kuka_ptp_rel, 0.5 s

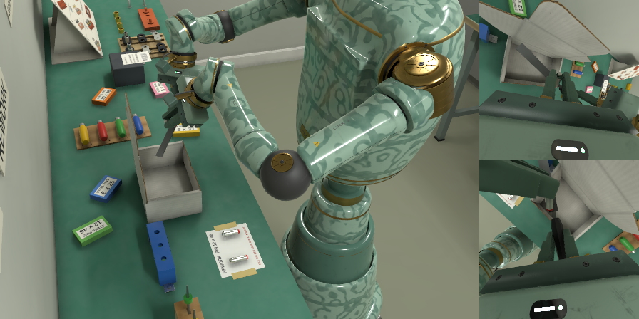R joints 51 36 -46 114 107 -124 -136, 440 -143 242, 14 24 -96, 85 -52 0, 18. L joints 72 16 -78 105 68 -84 -58, 480 -75 267, 48 -44 -76, 3 -86 51, 13. Torso joints 430. Base. Camera 616 898 984, -24 -72 -65, -96 29 3

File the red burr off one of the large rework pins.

R: PTP_REL {A1 -1.17, A2 4.14, A3 1.44, A4 3.31, A5 1.88, A6 0.71, A7 -0.54}
R: GRIP(0.0)
L: PTP_REL {A1 -1.44, A2 1.18, A3 -0.21, A4 0.79, A5 -4.48, A6 2.24, A7 -0.99}
L: GRIP(0.0)
